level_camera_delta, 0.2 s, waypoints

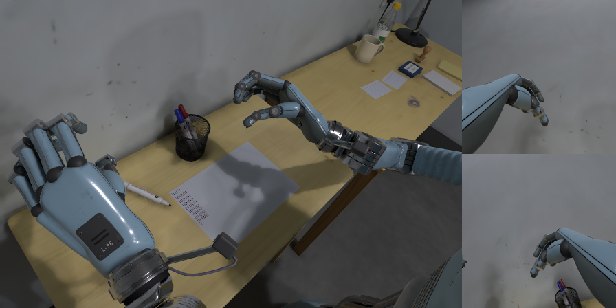R 98 380 431, -88 33 -34, -46 -44 77, 33, tips 16 65 127, 24 113 127, 6 115 127, -11 118 122, -27 121 106. L -126 326 253, -19 47 86, 69 69 -23, 41, tips 16 -59 127, 25 -117 127, 6 -117 127, -11 -118 122, -28 -121 106. Camera 665, 14 76 63, 98 -18 0

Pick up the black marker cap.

R489514485516492496507t500496500i501504500m500502500r500500500l500500500 L495525511487512505499t500498500i500500500m500500500r500500500l500500500
